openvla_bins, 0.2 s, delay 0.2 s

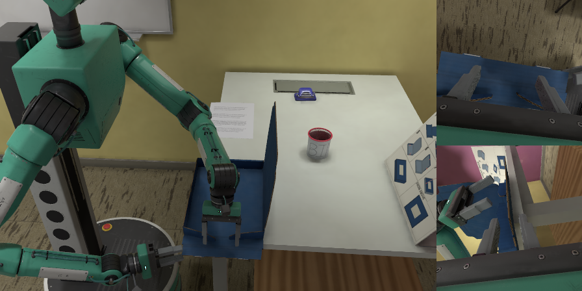R -121 333 1289, 96 -18 21, 3 81 58, 30. L 8 287 1264, -2 96 28, -100 -5 8, 85. Base. Camera 1030, -2 -81 -59

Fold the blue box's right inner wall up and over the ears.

131 128 128 128 128 128 1 130 120 142 128 128 128 198 128 128 128
